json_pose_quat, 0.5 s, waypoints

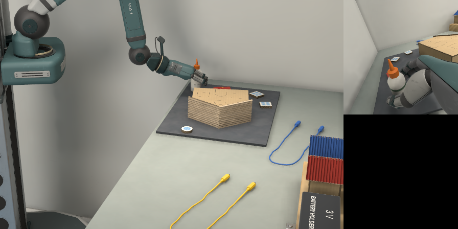R 622 14 56, 62 53 -58, 65 -76 0, 52, tips 15 14 125, 21 80 125, 4 80 125. Base. Camera 265 -1900 762, 13 91 -40, 99 -13 1
{"arm": {"position": [0.622, 0.014, 0.056], "rotation": [0.159, -0.833, -0.305, -0.433], "gripper": 0.052, "thumb": [0.015, 0.014, 0.125], "index": [0.021, 0.080, 0.125], "middle": [0.004, 0.080, 0.125]}, "base": [0.000, 0.000, 0.000]}

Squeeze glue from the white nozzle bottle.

{"arm": {"rotation": [0.158, -0.834, -0.304, -0.432], "gripper": 0.031, "thumb": [0.015, 0.025, 0.125], "index": [0.021, 0.070, 0.125], "middle": [0.004, 0.070, 0.125]}}
